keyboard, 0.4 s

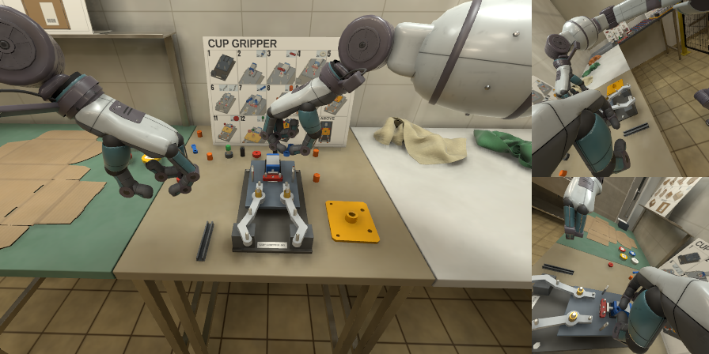R 49 288 478, -3 100 -3, -91 -1 41, 0, tips 24 44 132, 28 70 135, 9 55 79. L -177 276 321, 0 100 0, -99 0 -15, 12, tips 24 -36 133, 26 -81 135, 9 -55 93. Base. Camera 390, 0 60 80, 100 0 0

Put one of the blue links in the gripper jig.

R> a6 s27 q25
